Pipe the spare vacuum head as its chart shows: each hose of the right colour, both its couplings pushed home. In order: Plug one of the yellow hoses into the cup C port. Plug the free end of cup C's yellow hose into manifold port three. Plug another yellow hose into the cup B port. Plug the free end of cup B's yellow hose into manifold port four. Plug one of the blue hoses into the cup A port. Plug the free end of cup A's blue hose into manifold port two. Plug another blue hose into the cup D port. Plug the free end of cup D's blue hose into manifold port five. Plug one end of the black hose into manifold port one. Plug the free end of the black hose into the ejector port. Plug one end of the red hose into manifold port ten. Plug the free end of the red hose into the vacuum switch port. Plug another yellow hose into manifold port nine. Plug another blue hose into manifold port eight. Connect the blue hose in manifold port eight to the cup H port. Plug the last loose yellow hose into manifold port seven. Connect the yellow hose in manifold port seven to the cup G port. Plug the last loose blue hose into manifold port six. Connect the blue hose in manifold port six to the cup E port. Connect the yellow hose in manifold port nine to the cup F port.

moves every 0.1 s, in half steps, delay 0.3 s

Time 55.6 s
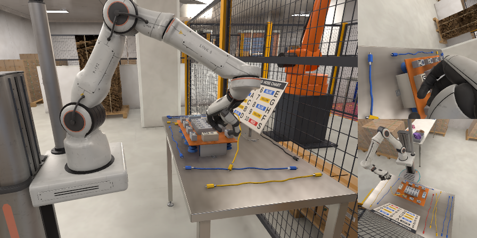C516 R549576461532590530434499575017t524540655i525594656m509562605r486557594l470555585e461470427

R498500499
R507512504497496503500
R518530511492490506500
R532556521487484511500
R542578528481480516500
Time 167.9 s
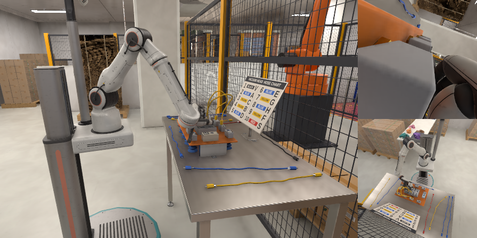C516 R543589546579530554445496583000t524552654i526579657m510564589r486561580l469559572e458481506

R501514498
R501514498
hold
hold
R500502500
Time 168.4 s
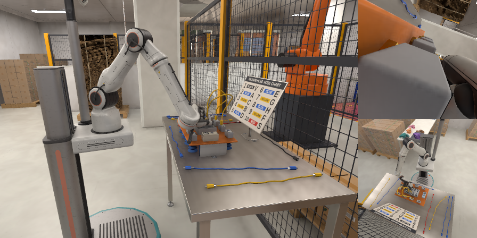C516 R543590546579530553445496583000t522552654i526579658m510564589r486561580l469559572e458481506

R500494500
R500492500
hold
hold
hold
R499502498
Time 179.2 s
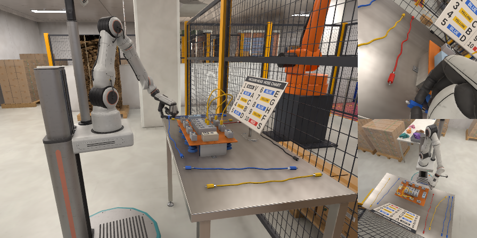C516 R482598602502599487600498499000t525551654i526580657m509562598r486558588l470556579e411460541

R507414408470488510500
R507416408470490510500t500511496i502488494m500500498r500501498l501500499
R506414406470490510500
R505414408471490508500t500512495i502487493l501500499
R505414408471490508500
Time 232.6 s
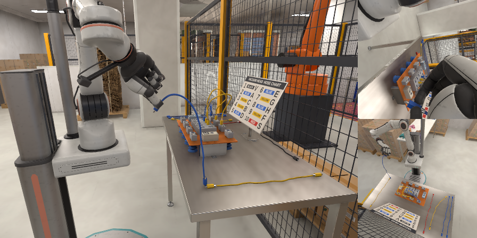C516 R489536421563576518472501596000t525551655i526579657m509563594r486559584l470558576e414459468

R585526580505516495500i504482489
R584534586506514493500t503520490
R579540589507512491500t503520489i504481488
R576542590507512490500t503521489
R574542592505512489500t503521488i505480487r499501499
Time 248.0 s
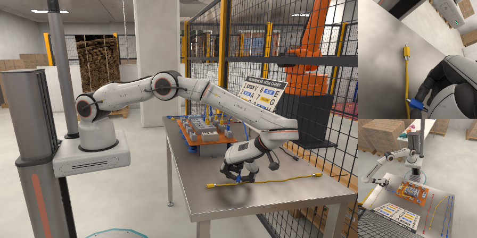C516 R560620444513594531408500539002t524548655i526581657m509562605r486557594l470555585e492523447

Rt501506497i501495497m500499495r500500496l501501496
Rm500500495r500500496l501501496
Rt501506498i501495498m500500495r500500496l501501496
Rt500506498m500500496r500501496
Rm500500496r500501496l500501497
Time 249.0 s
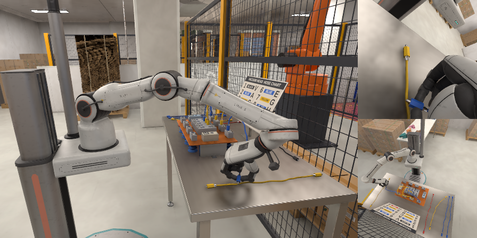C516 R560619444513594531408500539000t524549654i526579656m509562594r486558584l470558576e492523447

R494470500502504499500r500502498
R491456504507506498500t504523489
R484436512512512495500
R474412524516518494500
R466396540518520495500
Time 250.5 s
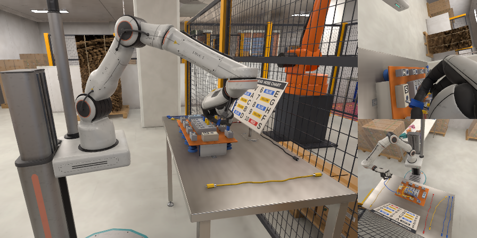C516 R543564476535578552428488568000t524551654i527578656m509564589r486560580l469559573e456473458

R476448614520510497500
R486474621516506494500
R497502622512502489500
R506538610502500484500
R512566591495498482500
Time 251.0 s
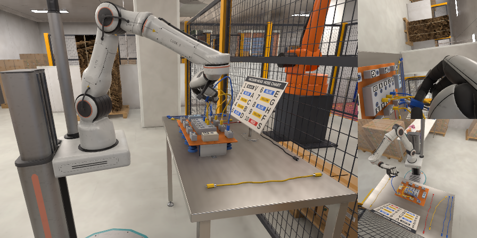C516 R535546505544568559435479573000t524551654i527578656m509564589r486560580l469559573e439464468

R514588568491494479500
R513592549487494480500
R510574532488496484500
R505548518493496490500t505523488r500501499
R500524506495498495500
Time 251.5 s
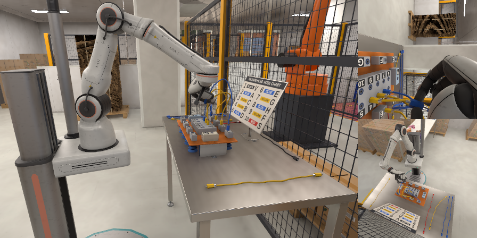C516 R538559529552563558432489573000t524551654i527578656m509564589r486560580l469559573e442464473

hold
hold
hold
hold
R499500498
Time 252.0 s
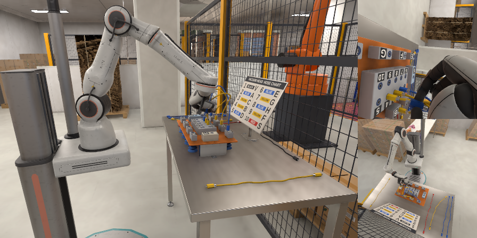C516 R540570534556562555430500571000t524551654i527578656m509564589r486561580l469559572e446466475

hold
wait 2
R501502502508500494500
R505506505516500486500
R507516510527500479500
R510522515533502472500
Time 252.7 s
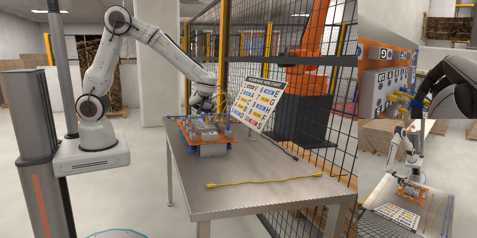C516 R540571534557559556430500572000t524551654i527578656m509564589r486561579l469559572e447466475

R513532518532502474500
R513538518525502478500t506523488
R509538511514502487500
R503532505505500495500
R498518501
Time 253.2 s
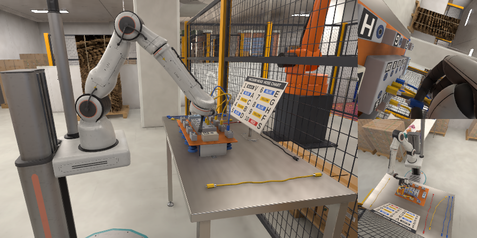C516 R544575538567533566431496572000t524551654i527578656m509564589r486561579l469559572e456471473

hold
hold
R498498499
hold
hold
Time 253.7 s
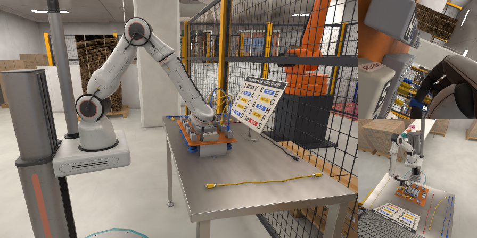C516 R545581539569527567431496572000t525550654i527578656m509564589r486561579l469559572e464476473

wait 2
R501508498
R501518498
R501520498
R498518499
R496514499
R498508499
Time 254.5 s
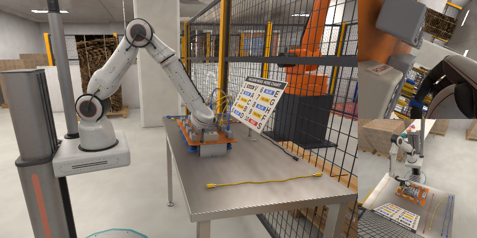C516 R545584539569527567431496572000t525550654i527578656m509564589r486561579l469559572e466478473

R498506499
R498504499
R495502495
R494502492
R497504495
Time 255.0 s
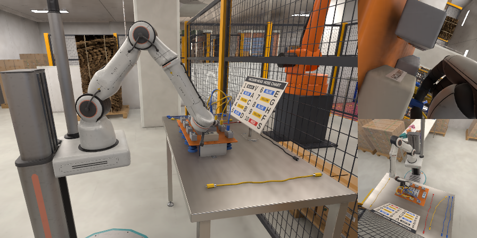C516 R545587539569527567431496572000t525550654i527578656m509564589r486561579l469559572e468480473

R500506500
R500508500
R499508498
hold
hold
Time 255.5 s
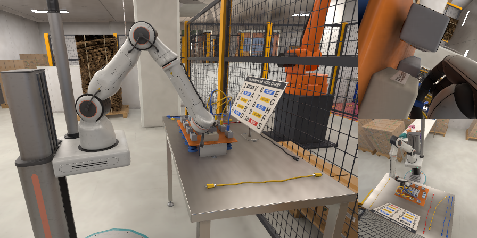C516 R545587539569527567431496572000t524551654i527579656m509564589r486561579l469559572e469480473

hold
R502506494
R500510492
R500512492
R501516496
R504518499t503521489i504478486
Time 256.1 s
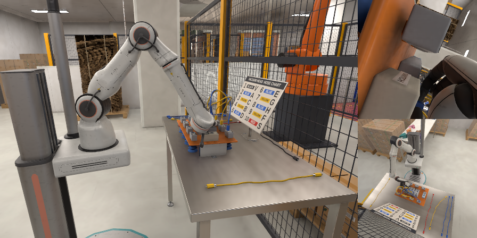C516 R545588538569528567431496572000t524551654i527579657m509564589r486561579l469559572e469480473

R501518496
R500516494
R501516496
R502514499
hold
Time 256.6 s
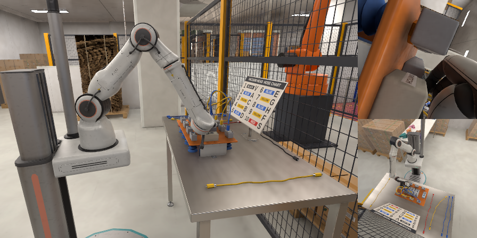C516 R545590538569527567431496572000t523552653i526580657m509564589r486561579l469559572e470482473

hold
R499502502
R497492503
hold
R499494502
hold
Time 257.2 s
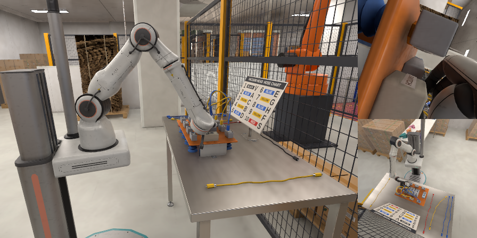C516 R545589538569528567431496572000t523551653i526579657m509564589r486561579l469559572e469481473

hold
R501502498
R502508499
R502510499
R502514501
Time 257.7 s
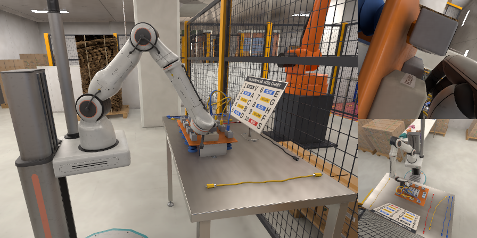C516 R545589538569527567431496572000t523551653i526579656m509564589r486561579l469559572e470481473

hold
R501512498
R502512499
hold
hold
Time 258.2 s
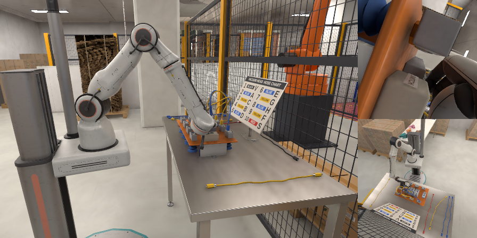C516 R545590538569528567431496572000t522552653i526579656m509564589r486561579l469559572e470482473

R500504500t503511496i503488494
R498498501t500499500i500499500
R498496501i500501500
R499498502t499499500i499501500
Rt500499499i500502499
R498498499t500498499i500502499
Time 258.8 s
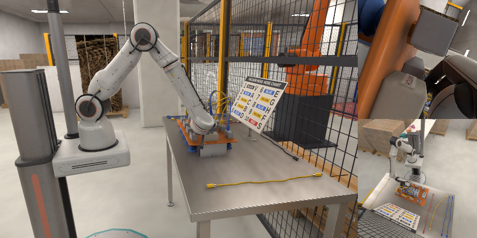C516 R545589538569528567431496572001t522550653i526580657m509564589r486561579l469559572e469481473

R490496491t501490502i499511499m500499506r500498505l501497503
R480494482t501487502i498512500m500498510l501497505
R472488475t502492501i499508500m500498511r500496506l501497508
R471480471t501500500m499500508r500498507
R472458461496494505500t501503500m499500506r500499506l500499505
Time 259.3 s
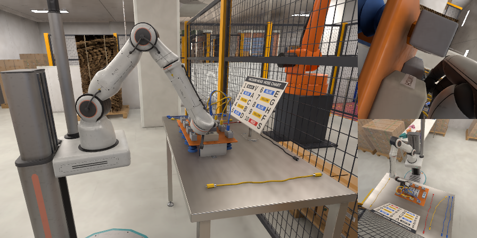C516 R544589537569528567431496572011t522543654i525588656m509563593r486559582l469558574e469480472

R474434451494490513500r500501505
R487412444492490514500m500500502r500500503l501500503
R497398443490490514500r500500503l501500502
R505390445490492512500
R513388448489496509500
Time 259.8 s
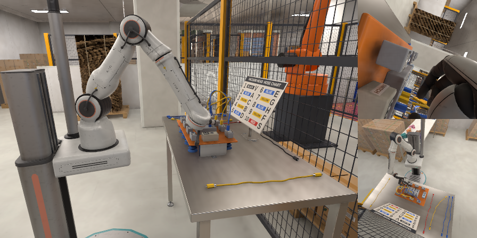C516 R537581528565532569429494570016t524540654i525593656m508561604r486557591l469555582e460474469

R518390451487500509500
R520388452488502507500
R521390456488504505500
R521390456488506505500
R518392459489506503500
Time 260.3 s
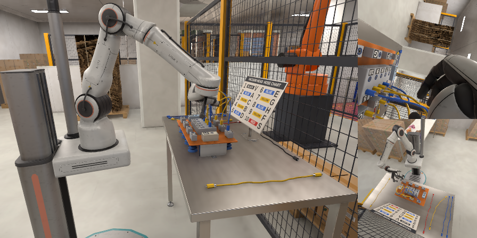C516 R539550512557547567426494567016t524540654i525593656m509561605r486557594l470555584e441464467

R517404463489506503500
R514426473491506502500
R509450482496504501500
R503474490498502499500
R501490498
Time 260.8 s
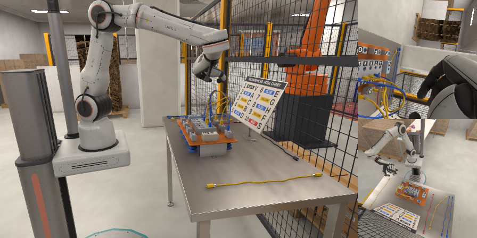C516 R545523501558557558430499571016t524540654i525593656m509561605r486557594l470555584e435463468

R499498502501502498500
hold
R498498499
hold
B507505500
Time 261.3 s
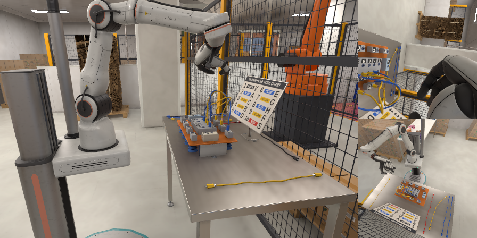C516 R546519499559558556431500572016t524540654i525593656m509561605r486557594l470555584e434462468

B519512500
B532520500
B541526500
B546530500
B546530500
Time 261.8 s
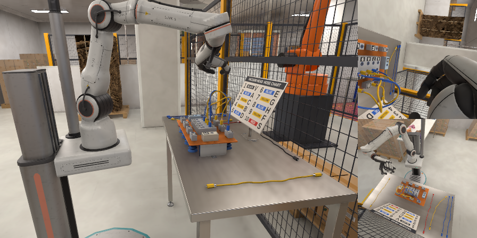C516 R548518501560557557431500573016t524540654i525593656m509561605r486557594l470555584e437462471

B543528500
B536523500
B525516500
B512508500
hold
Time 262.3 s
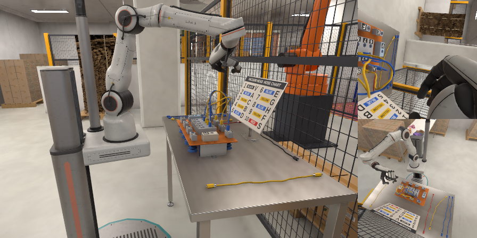C516 R568519527559558556431500572016t524540654i525593656m509561605r486557594l470555584e457462497

hold
hold
hold
hold
hold
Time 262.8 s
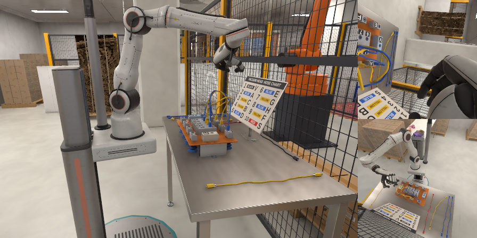C516 R570518530559557556431500573016t524540654i525593656m509561605r486557594l470555584e459462499

hold
R512510487502508507500
R528526475502518515500
R546544457503528526500
R559554446505538533500
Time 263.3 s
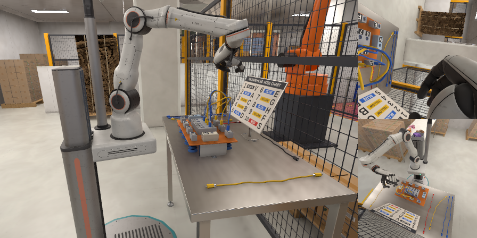C516 R572519530560558555433498574016t524540654i525593656m509561605r486557594l470555584e460463499

R570562437509544536500
R573566433508546538500
R574570432506548537500
R575570434507550535500
R574570436507552533500
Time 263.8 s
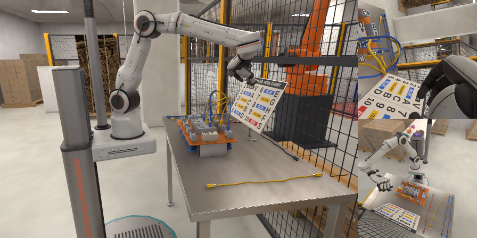C516 R588536514554574540465477591016t524540654i525593656m509561605r486557594l470555584e474469492

R576572438505552533500
R577574441505554533500
R578576445505554533500
R581580450505556533500
R580582458504558530500
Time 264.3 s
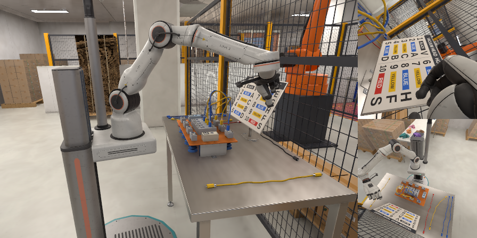C516 R609557497538589524518468593016t524540654i525593656m509561605r486557594l470555584e490480485

R578586466504560530500
R577588472504560528500
R573592477504562528500
R563590485503562526500
R550586493504558524500
